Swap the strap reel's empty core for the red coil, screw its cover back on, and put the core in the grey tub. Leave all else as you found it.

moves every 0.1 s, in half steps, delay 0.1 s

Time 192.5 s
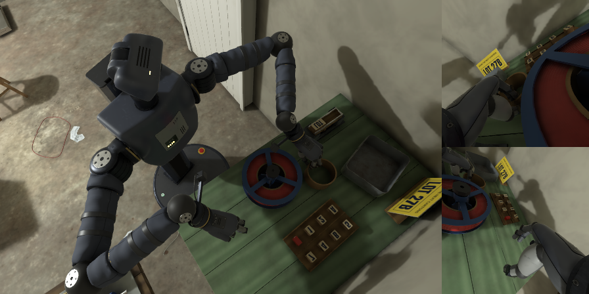C565 R490711280500600500596500473062t515508624i524585625m506585625r490540566l479539559e400679242 L570748340518597484426524563003t515463624i524446626m507444625r490460566l479461559e545691444

Lt500501500m500504501
Lt500496499i499503500m500501500
Lt501489496i498507498m499504497r500500498l500500499
Lt502481493i498510496m499507495r500500497l501500497
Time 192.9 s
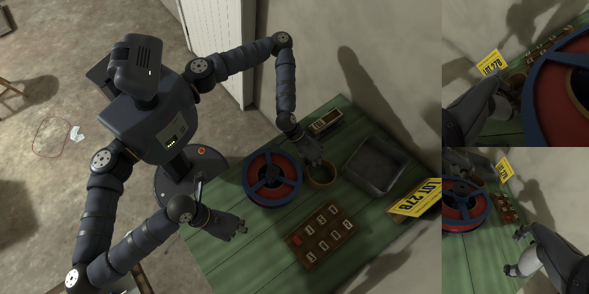C565 R490711280500600500596500473062t515508624i524585625m506585625r490540566l479539559e400679242 L570748340518597484426524563001t515462624i524447626m506446625r490460566l478461559e545691444

Lt502480492i498511495m499508495r500500497
L500494500r500500497l501499497
L500472500m499508496r500500497l501500498
L500444500r500500497l500500498
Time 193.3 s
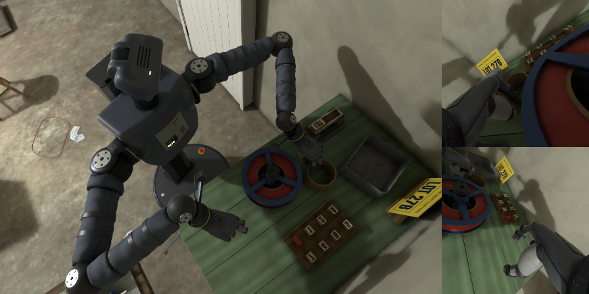C565 R490711280500600500596500473062t515508624i524585625m506585625r490540566l479539559e400679242 L570746340518597484426524563000t515461624i525448625m506446625r490460562l479460556e545691444

Re500502500 L499412501r500500497l500500498e495464507
L500386500
L511378498500496500500t503481493m500509495r500499497l500499498
L531388499500488500500
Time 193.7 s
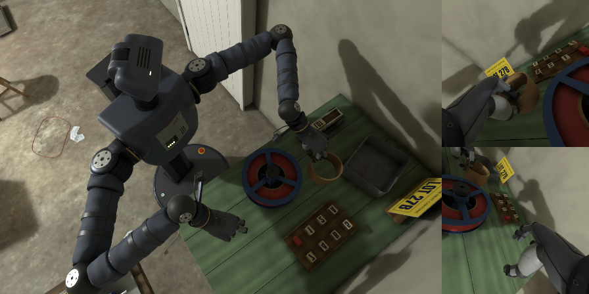C565 R490711280500600500596500473062t515508624i524585625m506585625r490540566l479539559e400679242 L571723341518597484425524562000t515461624i525448625m506446625r490460559l479460553e544683445

L569428500500474500500
L606470502500460500500r500499498l500499498e514478455
L623494500500454500500
L628502499501452499500
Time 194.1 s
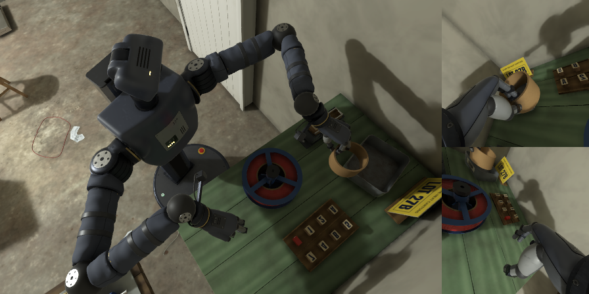C565 R490711280500600500596500473062t515508624i524585625m506585625r490540566l479539559e400679242 L592714341521597489412524540000t515461624i525448625m507446625r490459556l478459551e547678436

L626508500501452499500r499498499
L622508501500454497500
L603514502500460497500e511498426
L581524500500468497500
